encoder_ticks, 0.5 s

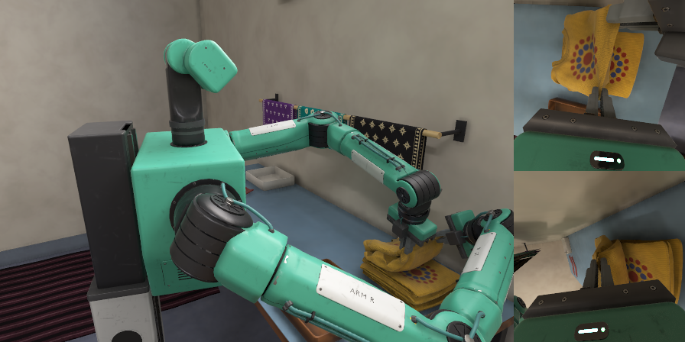R joints 62 24 -53 71 -75 70 22, 717 -36 156, 0 84 -54, 14 -54 -83, 7. L joints 99 0 -104 83 87 -94 94, 592 -60 157, 20 31 -93, 24 -94 -26, 6. Torso joints 608. Base. Camera 45 -747 637, 20 93 -31, 98 -22 -3
2751,2327,1446,2856,1193,2839,2302,7,3179,2049,867,2991,3036,982,3115,6,608,0,0,2048

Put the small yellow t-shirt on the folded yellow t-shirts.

2763,2351,1405,2842,1136,2853,2281,8,3139,1967,837,2880,3023,995,3091,7,608,0,0,2048
